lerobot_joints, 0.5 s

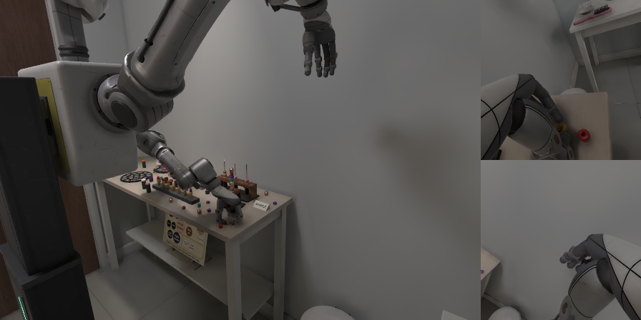R joints 25 125 -5 120 111 -59 34, 500 -455 1337, 0 0 -100, 100 0 0, 104, tips 9 -10 133, 25 112 135, 7 113 135, -11 113 131. L joints 56 17 -95 105 24 -47 62, 410 -186 802, -15 -9 -98, -50 87 0, 7, tips 17 -33 121, 18 -67 123, 7 -47 75, -11 -44 66. Torso joints 783. Base. Camera -230 -766 1298, 75 60 -27, 62 -78 -2
{"right_j1.pos": 25.3, "right_j2.pos": 125.4, "right_j3.pos": -5.1, "right_j4.pos": 120.1, "right_j5.pos": 110.8, "right_j6.pos": -59.1, "right_j7.pos": 33.9, "right_grip.pos": 100, "right_thumb_x.pos": 8.8, "right_thumb_y.pos": -9.9, "right_thumb_z.pos": 133.1, "right_index_x.pos": 24.9, "right_index_y.pos": 112.2, "right_index_z.pos": 134.9, "right_middle_x.pos": 6.5, "right_middle_y.pos": 112.7, "right_middle_z.pos": 135.3, "right_ring_x.pos": -11.4, "right_ring_y.pos": 113.1, "right_ring_z.pos": 131.3, "left_j1.pos": 56.1, "left_j2.pos": 17.2, "left_j3.pos": -95.3, "left_j4.pos": 104.5, "left_j5.pos": 24.3, "left_j6.pos": -46.6, "left_j7.pos": 61.9, "left_grip.pos": 7, "left_thumb_x.pos": 16.9, "left_thumb_y.pos": -33.5, "left_thumb_z.pos": 121.4, "left_index_x.pos": 18.4, "left_index_y.pos": -66.8, "left_index_z.pos": 122.6, "left_middle_x.pos": 7.0, "left_middle_y.pos": -46.8, "left_middle_z.pos": 75.0, "left_ring_x.pos": -10.7, "left_ring_y.pos": -43.8, "left_ring_z.pos": 66.3, "t1.pos": 783.1, "forward.pos": 0.0, "left.pos": 0.0, "turn_left.pos": 0.0}

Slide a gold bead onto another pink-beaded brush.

{"right_j1.pos": 25.3, "right_j2.pos": 125.5, "right_j3.pos": -5.1, "right_j4.pos": 120.1, "right_j5.pos": 110.8, "right_j6.pos": -59.1, "right_j7.pos": 33.9, "right_grip.pos": 100, "right_thumb_x.pos": 8.8, "right_thumb_y.pos": -9.9, "right_thumb_z.pos": 133.1, "right_index_x.pos": 24.9, "right_index_y.pos": 112.2, "right_index_z.pos": 134.9, "right_middle_x.pos": 6.5, "right_middle_y.pos": 112.7, "right_middle_z.pos": 135.4, "right_ring_x.pos": -11.4, "right_ring_y.pos": 113.0, "right_ring_z.pos": 131.4, "left_j1.pos": 56.1, "left_j2.pos": 17.2, "left_j3.pos": -95.3, "left_j4.pos": 104.6, "left_j5.pos": 24.3, "left_j6.pos": -46.6, "left_j7.pos": 61.9, "left_grip.pos": 4, "left_thumb_x.pos": 17.0, "left_thumb_y.pos": -36.0, "left_thumb_z.pos": 121.3, "left_index_x.pos": 18.5, "left_index_y.pos": -64.1, "left_index_z.pos": 122.5, "left_middle_x.pos": 7.0, "left_middle_y.pos": -47.3, "left_middle_z.pos": 72.8, "left_ring_x.pos": -10.7, "left_ring_y.pos": -44.2, "left_ring_z.pos": 65.2, "t1.pos": 783.1, "forward.pos": -0.1, "left.pos": 0.1, "turn_left.pos": 0.0}
